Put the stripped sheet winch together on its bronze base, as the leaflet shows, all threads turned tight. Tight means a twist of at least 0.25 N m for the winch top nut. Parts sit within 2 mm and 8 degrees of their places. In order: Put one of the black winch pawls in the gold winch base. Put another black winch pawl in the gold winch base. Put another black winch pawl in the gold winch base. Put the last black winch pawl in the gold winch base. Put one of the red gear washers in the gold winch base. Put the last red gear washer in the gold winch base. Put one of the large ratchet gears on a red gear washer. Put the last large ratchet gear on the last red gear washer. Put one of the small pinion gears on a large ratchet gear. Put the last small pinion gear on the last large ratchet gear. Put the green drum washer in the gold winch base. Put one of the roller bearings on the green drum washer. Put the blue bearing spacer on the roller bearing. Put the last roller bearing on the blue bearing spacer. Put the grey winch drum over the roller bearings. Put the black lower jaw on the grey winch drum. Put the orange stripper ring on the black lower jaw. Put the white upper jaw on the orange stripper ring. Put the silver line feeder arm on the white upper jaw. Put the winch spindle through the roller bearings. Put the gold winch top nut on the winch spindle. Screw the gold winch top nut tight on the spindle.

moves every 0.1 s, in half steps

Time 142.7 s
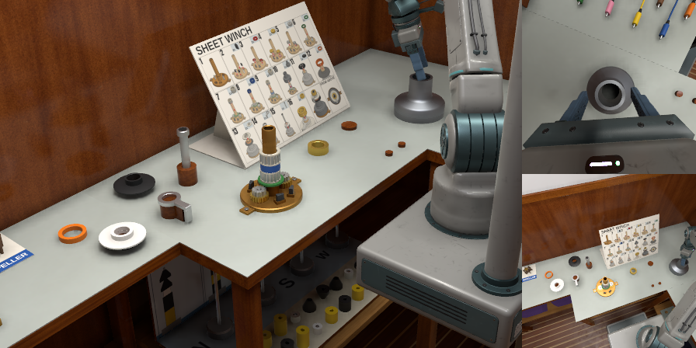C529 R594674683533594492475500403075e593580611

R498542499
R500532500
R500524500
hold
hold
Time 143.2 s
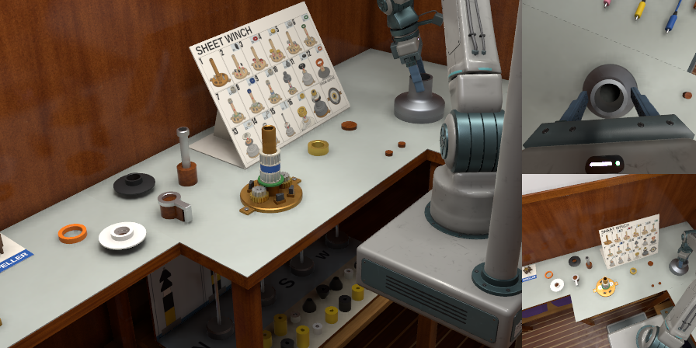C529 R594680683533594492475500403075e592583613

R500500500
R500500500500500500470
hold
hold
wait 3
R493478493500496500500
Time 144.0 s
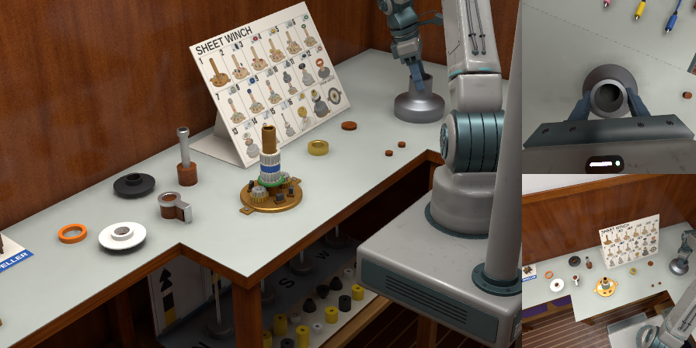C529 R594680683533594492475500403058e592583613

R482456483500492500500
R460440463500484500500
R442438443500474500500
R429442430500468500500e486450428
R427448426500466500500
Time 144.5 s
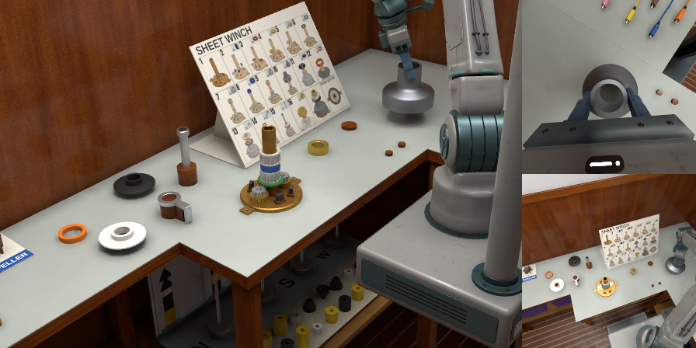C529 R583667672534594498492500400058e589572600

R427454426500464500500
R424456424500464500500
R422458423500466500500
R424458424500466500500
R424460424500464500500
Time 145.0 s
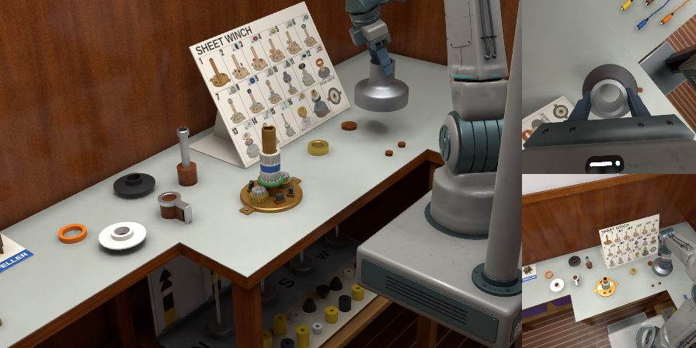C529 R563657652533594509525500403058e585563580

R424460424500464500500
R424460424500464500500
R424460424500464500500
R422460423500464500500
R422460423500464500500
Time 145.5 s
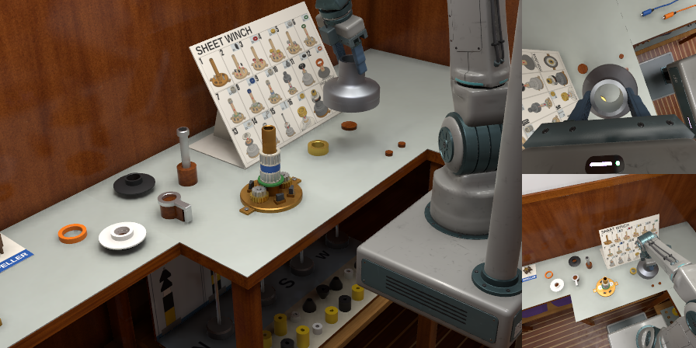C529 R543647632528594519556500417058e583559562

R422462423500464500500
R422464423500464500500
R420466421500464500500
R420468421500464500500
R422472420500464500500
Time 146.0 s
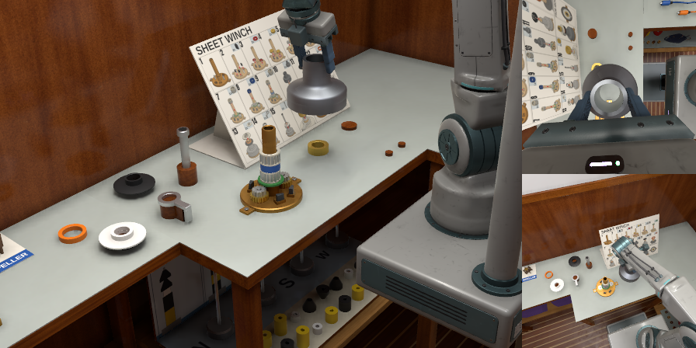C529 R522638611521594527580500440058e583558553

R420474419500464500500
R420480419500462500500
R422488423500464500500
R434498433499470502500
R450508449499478502500
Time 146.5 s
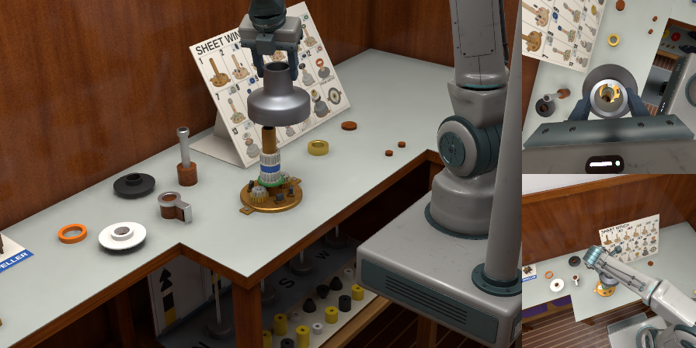C529 R501635591511594532595500469058e579558555

R473522472500486500500e485504526
R488534489
R500550500
R501564498
R501570498
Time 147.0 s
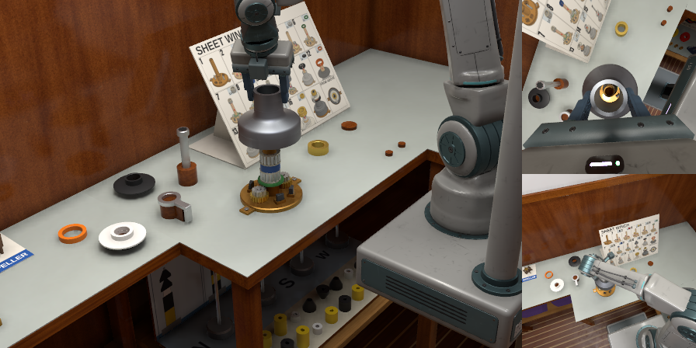C529 R498646587509594533597500475058e574560562

R501568498
R501554498
R501536498
R501516498
hold
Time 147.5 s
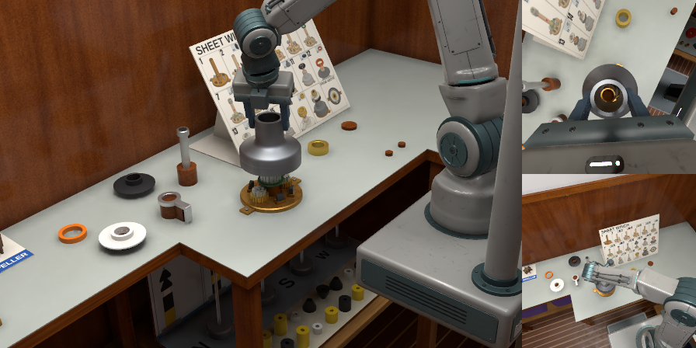C529 R498659587509594533597500475058e569562568

hold
hold
R499502502
R498508503
R498512503
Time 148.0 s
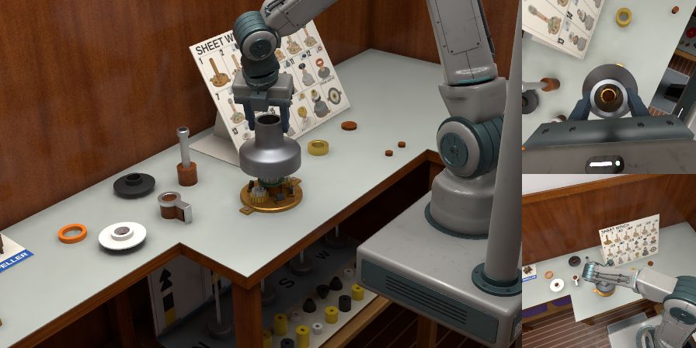C529 R497661587509594533597500475058e569562569

R499514502
R501526498
R501542498
R500556500
R501558498
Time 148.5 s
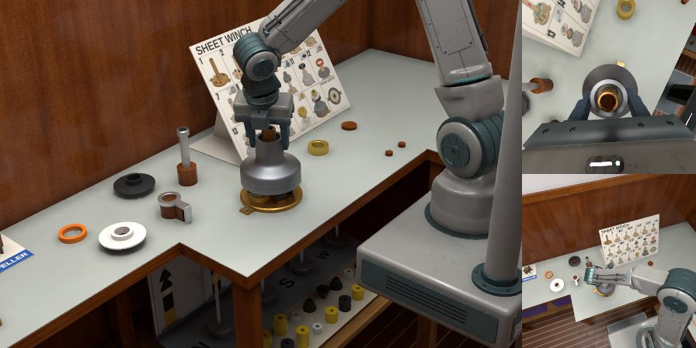C529 R497672588509594534597500475058e564565573

R501546498
R501528498
R503512499
hold
hold
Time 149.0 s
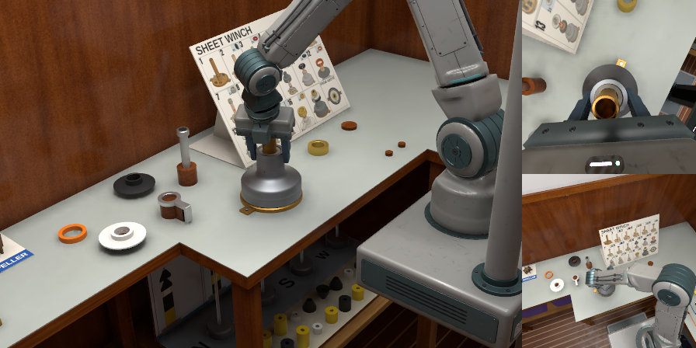C529 R497678588509594534597500475058e560567576

hold
R500500500498500499510
R500500500498500499508
hold
hold
hold
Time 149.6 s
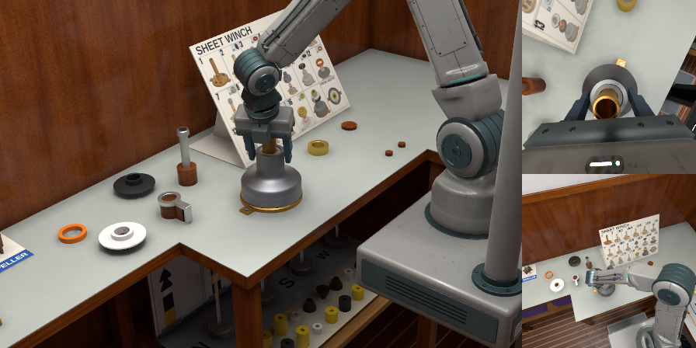C529 R497678588509594533597499475066e560567577

hold
hold
R496482492
R490466483
R479462474502500501500
R465470469
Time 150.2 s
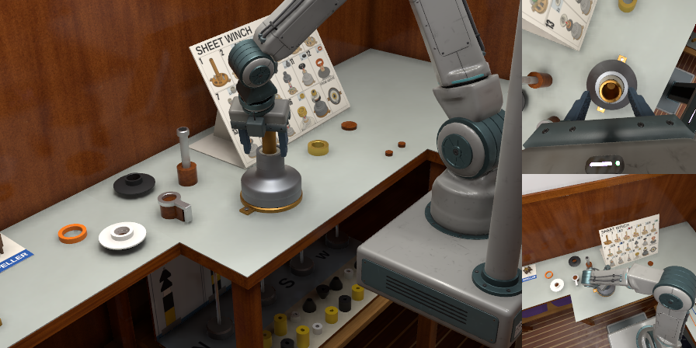C529 R494671583509594534597500475066e560566574

R444482472503500499500e461518515
R427492479503498499495
R411502495503494499500
R402508508503490499497
R399512523503490499500
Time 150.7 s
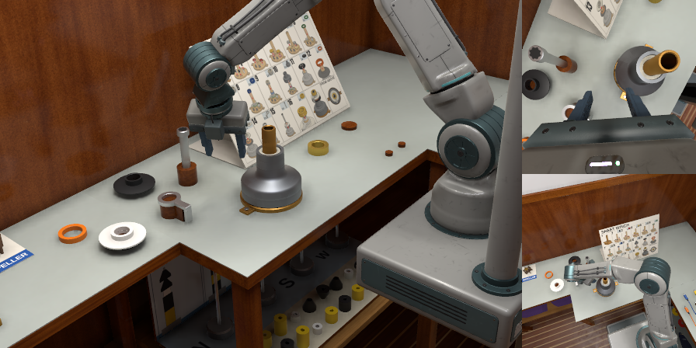C529 R472671581508593536598500480058e545575579

R400514533504490501500
R399516538504488501500
R398516539504486501500
R400518543504488501500
R401518542503488502497e437574510
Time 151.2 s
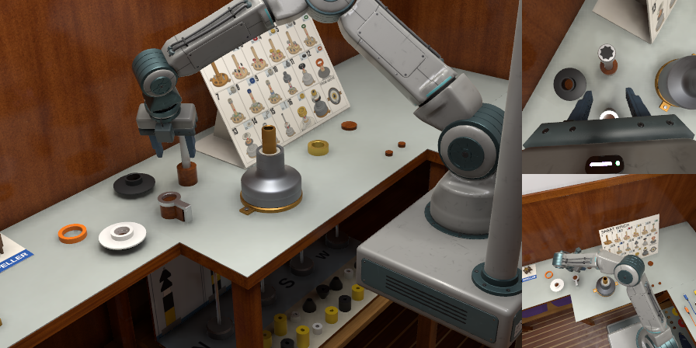C529 R445675591505592540599499490058e526591583

R402520544503488502497
R405522544503488502500
R415528539504488501500
R428534531503490502500
R454536522502494501500
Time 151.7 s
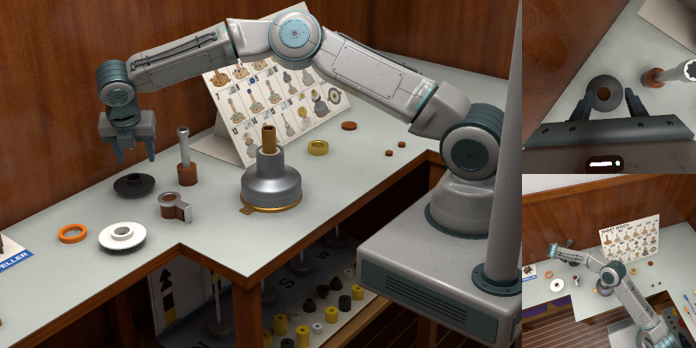C529 R425681600501591542600499499055e511613581

R478532511502496501500
R494518505
hold
hold
R500500500
R500504500
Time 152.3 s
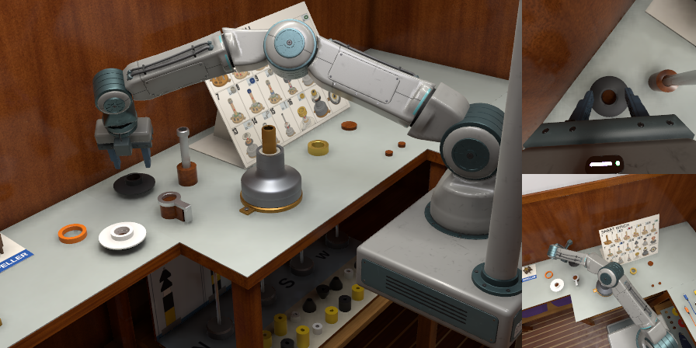C529 R422686601500591542600500500055e508617581

R497518501
R497534501
R498536499
R500524500
R500512500
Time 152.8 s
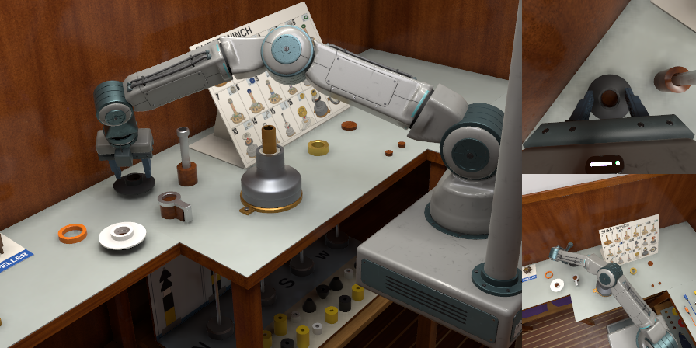C529 R421692601500591542600500500055e507620581

hold
hold
R501498498500500500476
hold
hold
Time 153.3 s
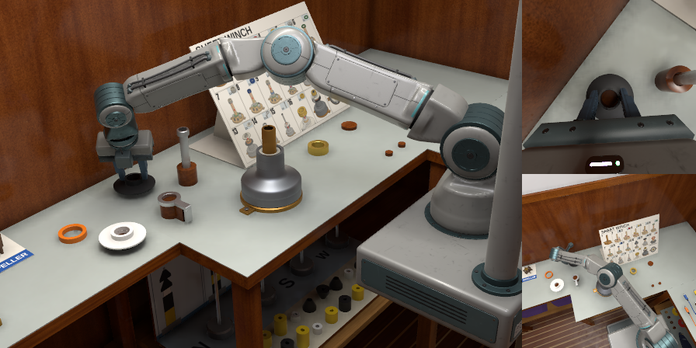C529 R421693601500591542600500500038e507620581

hold
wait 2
R507474497500500500490
R518448491500498500500
R541432475499494502500e540426515
R562430462500492500500e558408518
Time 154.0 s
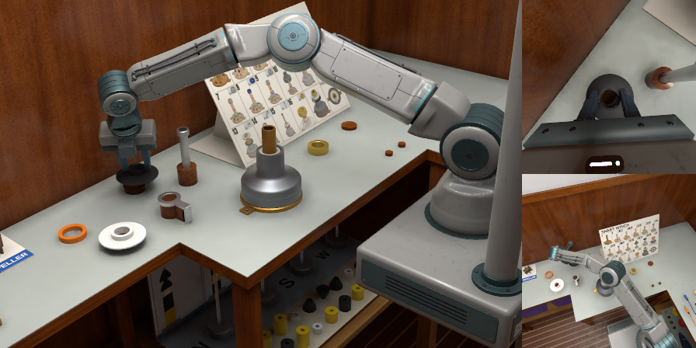C529 R425685599499591542600500503038e512611582

R578430456500492500500
R586434455498492499500
R590436460498490499500
R592438468498490499500
R595438478498490499500
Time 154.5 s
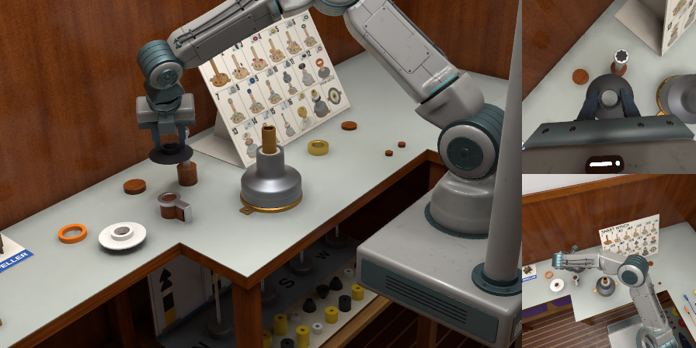C529 R448667589495591542599501511038e532586583

R598440484498490499500
R602444492500490500500
R605448499501490498500
R607454503501490498500
R608464506500492500500
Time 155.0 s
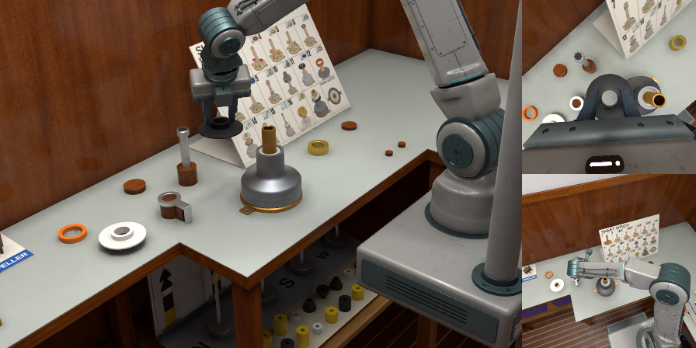C529 R475654587491590542598500521038e560566574

R605478506500492500500
R595492507500492500500
R567508505
R539518503499498497500
R518516502499498497500
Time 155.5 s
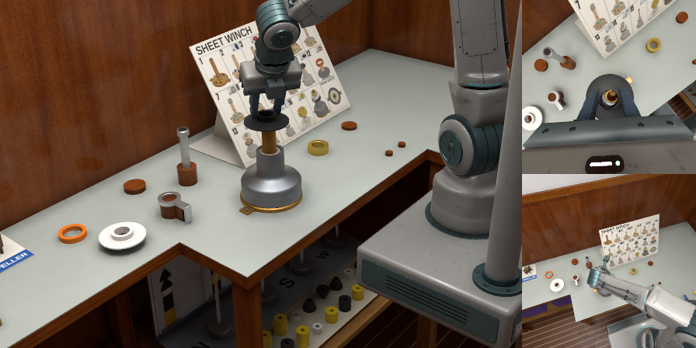C529 R496653588489591541597500526038e579558555

hold
hold
hold
hold
hold
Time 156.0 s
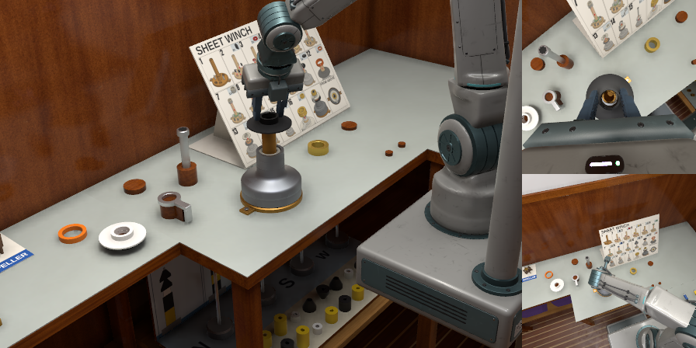C529 R497654588489591541596500526038e579558555

R499504502
R496510502
R498512503
R499514502
R500518500
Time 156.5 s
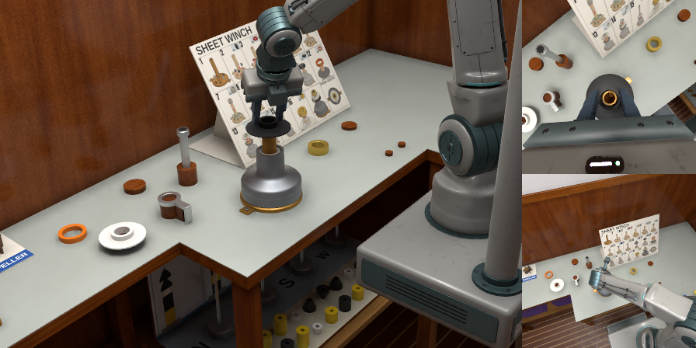C529 R496657589489591541596500526038e578558557

R500526500
R500542500
R500554500
R500548500e476512542
R501534498
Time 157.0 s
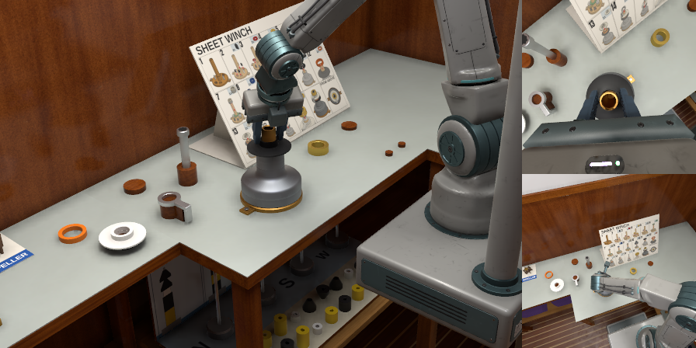C529 R496668589489590541596500526038e573561566

R501516498
hold
hold
R500504500497500501510
R500504500497500501507
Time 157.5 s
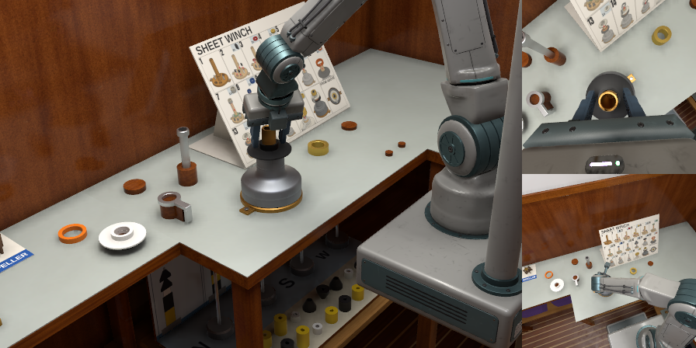C529 R496669589489591541596500526048e572561568

R500502500500500500500
hold
hold
hold
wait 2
R502482487
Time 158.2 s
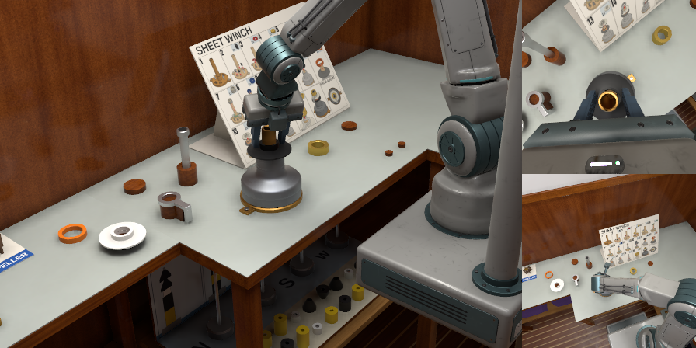C529 R496669588489591541597500526045e571561568

R502468472500498500500
R497472454500494500500
R488490443500492500500
R468508437500488500500
R446518437500482500511
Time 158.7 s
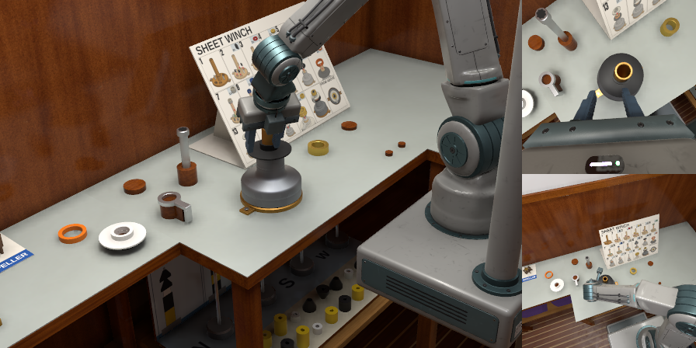C529 R492666575486590540594500534048e572560564

R422524447500478500500
R406526457498478499508
R393524468500476500500
R390522476499476502507e409556542
R390520480499476502500e416558535
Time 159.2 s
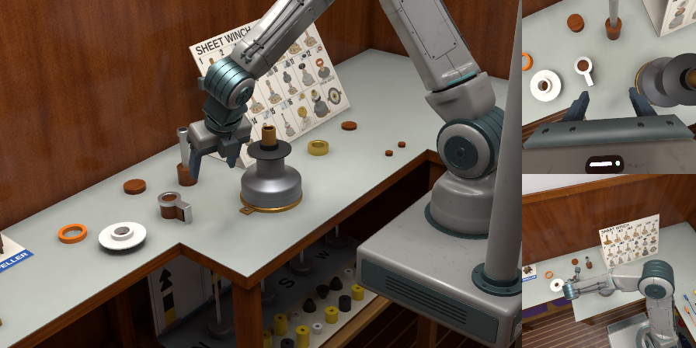C529 R465672565478591536585500553071e548572577

R390518483499478502503e418560524
R389518485501478503500
R388518487501476503500
R387518488501476503500
R389518489502476501500
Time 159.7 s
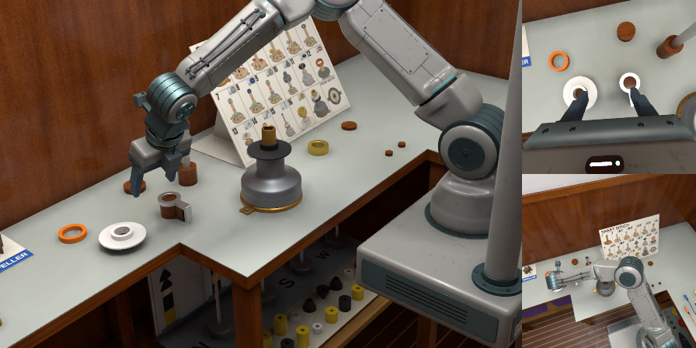C529 R436677561471591531572500569074e527589580

R389518489499476502500
R387520491499478502500
R387520491501478503500
R390522490501478503500
R399528492501478503500
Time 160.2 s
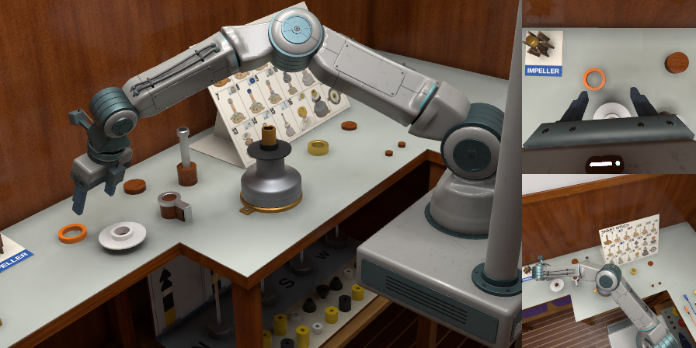C529 R407683557466591524556499583074e509610574

R411534495501482503500
R440536495501488503500
R470530499
R489514502
R496504502499498502500
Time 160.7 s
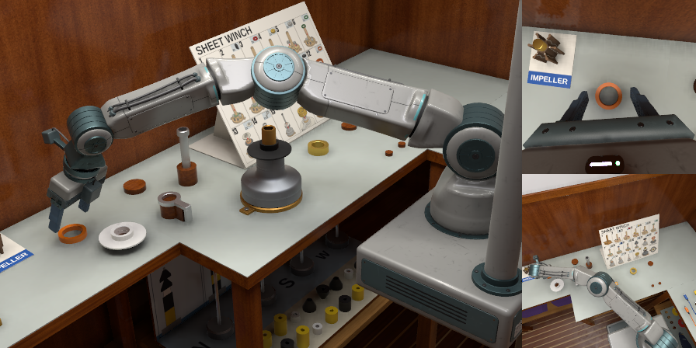C529 R396691556464591521550500587074e501626567

hold
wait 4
R500498500
hold
hold
hold
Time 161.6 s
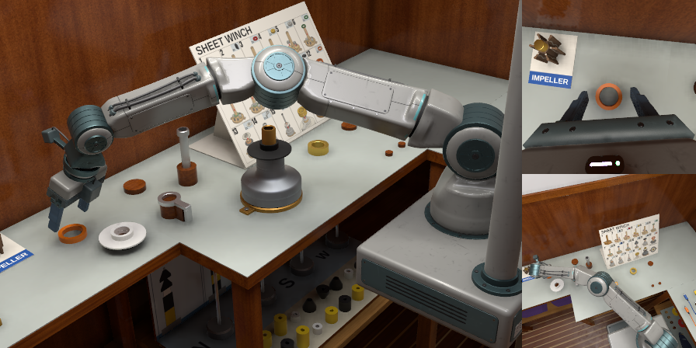C529 R396691556463591521549500587074e501626567

R499518497e495516504
R498536496
R497540498
R499526497
R503512499
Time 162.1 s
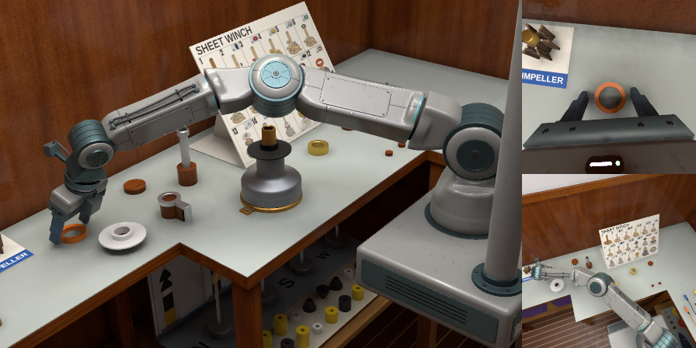C529 R395698555463591521549500587074e500630568

hold
hold
R500500500500500500475
hold
hold
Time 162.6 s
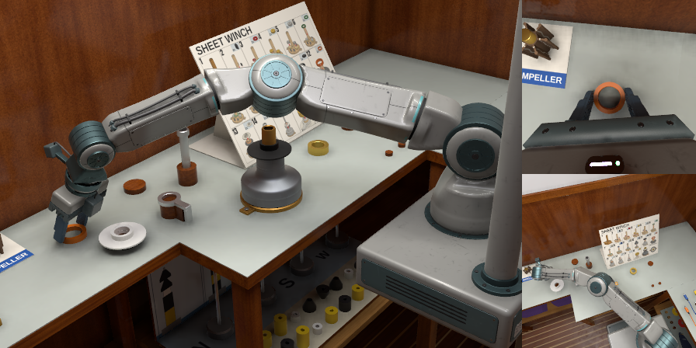C529 R395698556463591521549500587055e500630568

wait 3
R500500500500500500490
R502496501
R508478503500502500500
R522454507500506500500
R549440514500512500500
R576440523500516500500
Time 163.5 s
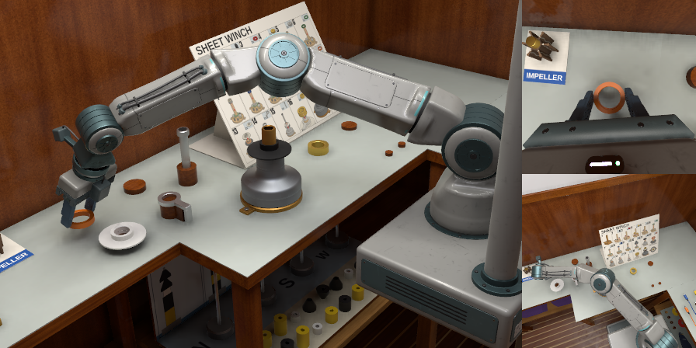C529 R402689558464590523555500584054e504621571

R593444530498520499500
R601448533499522497500e564410544
R604452532499522497500e568416539
R604454532499524497500
R604454532498524499500
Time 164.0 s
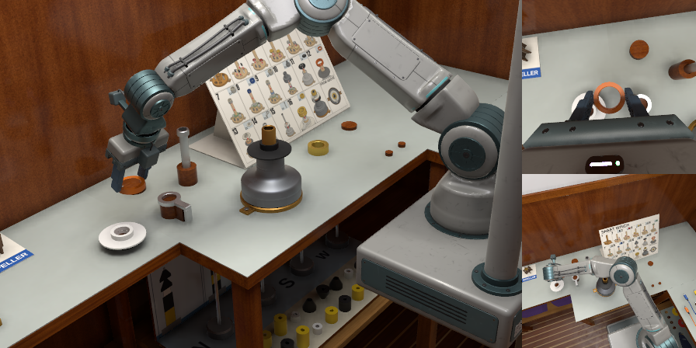C529 R429676567470590530571500571054e521597582

R604454532498524499500
R604456532501524498500
R606456533501524498500
R606458533499524497500
R606456533498524499500e591440492
